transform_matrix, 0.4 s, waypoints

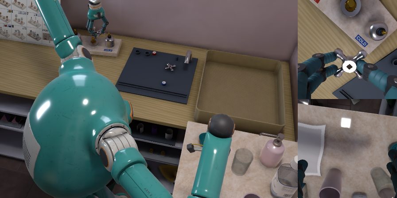R 303 -383 255, 0 1 -100, 50 87 1, 126, tips 0 -75 146, 12 74 147, -12 74 147. L 273 611 180, 0 -1 -100, 100 9 0, 28, tips 0 21 144, 12 -25 146, -12 -23 146. Base. Camera -128 -790 1187, 31 61 -73, 90 -44 1
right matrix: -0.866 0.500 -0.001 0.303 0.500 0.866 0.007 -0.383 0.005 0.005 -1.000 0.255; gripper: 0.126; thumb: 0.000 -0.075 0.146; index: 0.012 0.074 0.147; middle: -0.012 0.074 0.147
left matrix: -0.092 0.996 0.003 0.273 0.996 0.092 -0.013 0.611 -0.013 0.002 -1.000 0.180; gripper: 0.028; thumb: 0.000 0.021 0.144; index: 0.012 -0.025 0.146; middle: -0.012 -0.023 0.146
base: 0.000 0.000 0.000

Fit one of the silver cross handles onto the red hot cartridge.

right matrix: -0.866 0.499 -0.002 0.303 0.499 0.866 0.006 -0.382 0.005 0.004 -1.000 0.254
left matrix: -0.163 0.987 -0.001 0.203 0.987 0.163 -0.015 0.734 -0.014 -0.003 -1.000 0.176; gripper: 0.013; thumb: 0.000 -0.002 0.133; index: 0.012 -0.003 0.139; middle: -0.012 -0.002 0.139
